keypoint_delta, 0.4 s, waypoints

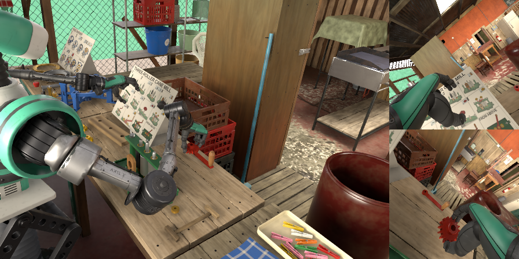R 42 662 1031, 1 100 0, 73 0 68, 53, tips 15 11 124, 24 79 125, 6 79 125, -10 43 56, -22 42 51. L -245 588 1314, 51 78 35, -64 62 -45, 66, tips 15 -7 125, 23 -87 126, 6 -87 125, -10 -40 66, -22 -39 60. Base. Camera 840, 4 49 87, 100 -8 0

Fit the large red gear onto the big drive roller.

R345441503504499517495500481t501517498i500491499m500491498r500500500l501499501 L500500500497503498502497502t500500500i500500500m500499501r500501499l500500500 B500500500
